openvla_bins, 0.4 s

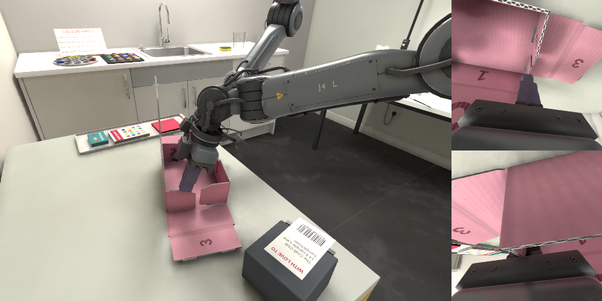R -153 11 785, -61 75 25, 27 50 -82, 7. L -91 81 575, -37 84 40, 26 50 -82, 0. Base. Camera 441, 4 -86 -51

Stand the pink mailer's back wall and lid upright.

129 130 130 128 128 128 0 133 108 109 141 131 125 0 128 128 128
